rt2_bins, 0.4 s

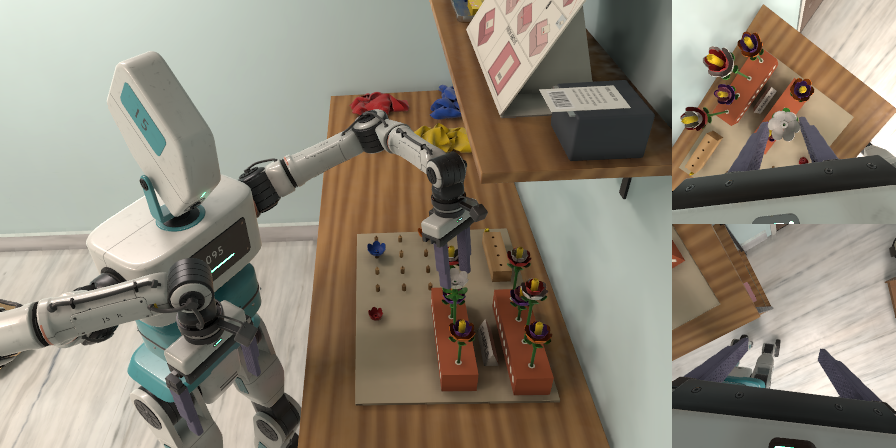R 384 -217 341, 0 0 -100, 0 -100 0, 128. L 539 320 269, 14 -2 -99, -19 -98 0, 56. Base. Camera 945 -559 1164, -50 61 -61, 80 59 -8

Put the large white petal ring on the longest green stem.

0 128 128 128 128 128 128 0 129 127 121 128 128 128 149 128 128 128
